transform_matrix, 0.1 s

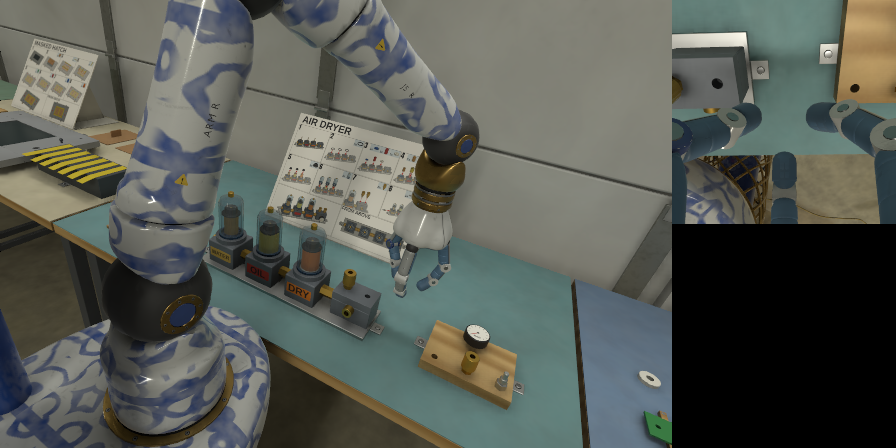R 371 -210 137, 1 2 -100, -52 -86 -2, 35, tips 0 -26 146, 22 13 146, -22 13 146. Base. Camera -152 -301 510, 80 36 -48, 47 -87 13
matrix: 0.855 -0.518 0.011 0.371 -0.518 -0.855 0.016 -0.210 0.001 -0.019 -1.000 0.137; gripper: 0.035; thumb: 0.000 -0.026 0.146; index: 0.022 0.013 0.146; middle: -0.022 0.013 0.146
base: 0.000 0.000 0.000

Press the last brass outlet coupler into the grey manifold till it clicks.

matrix: 0.909 -0.418 0.010 0.366 -0.418 -0.909 0.004 -0.263 0.008 -0.008 -1.000 0.132; thumb: 0.000 -0.025 0.146; index: 0.021 0.013 0.146
